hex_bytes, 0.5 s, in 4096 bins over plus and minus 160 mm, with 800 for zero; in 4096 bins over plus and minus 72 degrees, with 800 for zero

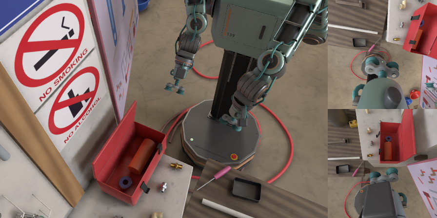R 36 847 691, -30 75 -60, -95 -20 22, 40. L 222 822 528, -16 99 -5, -87 -12 47, 40. Camera 1164, 0 81 58, 100 0 0

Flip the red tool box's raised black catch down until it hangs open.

7997D09998008008000008007FF800800800800000
